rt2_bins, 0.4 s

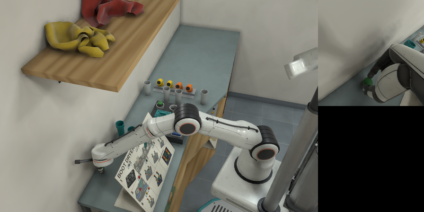R 747 312 57, 8 7 -99, 65 -76 0, 8, tips 21 46 176, 22 88 178, 9 62 95, -14 58 84, -30 58 76. Base. Camera -11 868 1283, 42 -61 -67, -84 -55 -2

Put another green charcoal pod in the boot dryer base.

0 124 75 169 129 129 128 255 128 128 128 128 128 128 128 129 125 128 130 126 127 129 126 128 128 128
